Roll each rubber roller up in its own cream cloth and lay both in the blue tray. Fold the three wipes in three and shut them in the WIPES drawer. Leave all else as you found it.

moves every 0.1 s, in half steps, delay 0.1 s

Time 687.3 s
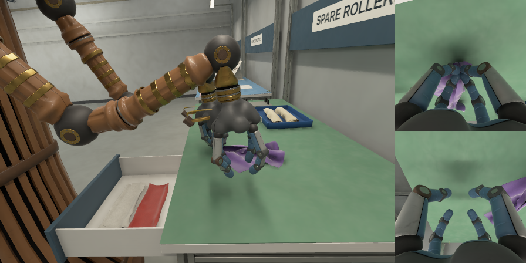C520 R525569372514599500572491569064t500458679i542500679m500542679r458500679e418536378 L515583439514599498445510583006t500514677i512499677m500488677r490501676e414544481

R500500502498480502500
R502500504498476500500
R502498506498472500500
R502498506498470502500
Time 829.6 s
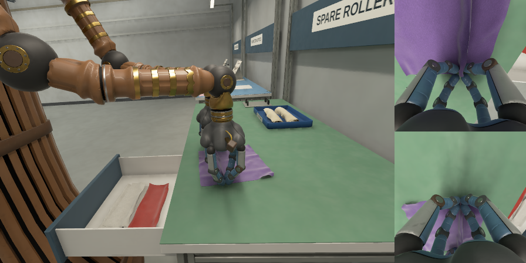C520 R516586382501600495423504563007t500487679i514500680m500514680r486500680e417496353 L512586440500600506436504423015t500519674i516500673m500485672r485500672e414500470

R496502498t500507499i492500499m499493499 L498492496t500497500i496500499m500504499r504500499
Rt500508499i497499498m499497499 L498494496t500498500
Rt500509499 L498496498t500497499i496500498m500504498
R498502500t500510495i486498493m500488494r511501495 L498496498t500496499i495500498m500505498r505499498
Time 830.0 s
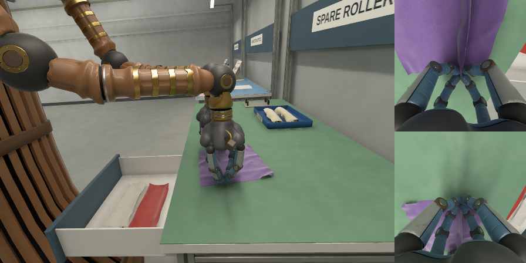C520 R515585383501600495423504563003t500489681i513502682m500512681r485499680e417496353 L512585440500600506436505423008t500516674i513500672m500489672r489501672e414500470

Rt500513491i478498488m500480489r518501490
Rt500516488i474499485m500474485r524500486 L498498498i494500498
Ri475499486 Lt500496498i494501497m500506497r506499497
Rr522502487 Lt500495498i493501497r507499497
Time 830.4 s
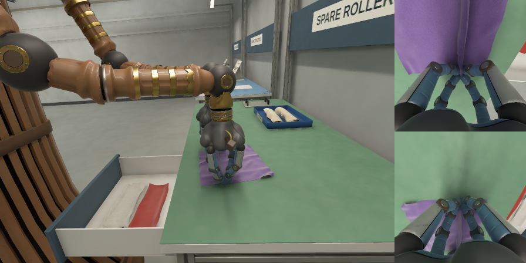C520 R515585383500600495423504563000t500492680i510500680m501510680r488498679e417496354 L512585440500600506436505423007t500515674i512499672m500489672r489501672e414500470

Rt500517490 Lm499507497
hold
Ri474500485 Lt500494497i493501496m499508496r507499496
R498500498 Li492501496r508499496
R498496498 L498494498
R498492498 L498490498
R498486500 L498486500
